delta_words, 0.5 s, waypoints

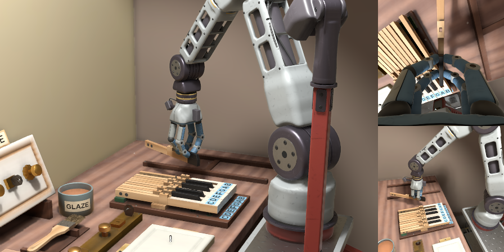R -7 589 1755, -1 100 1, 74 0 67, 4, tips 19 -9 146, 18 11 146, -18 10 146, -18 -10 146. Camera 708, 0 28 96, 100 -1 0

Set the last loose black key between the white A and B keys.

R right 29 down 5 near 59 ccw 22 close 4t500518491i500474486m500477488r500523488
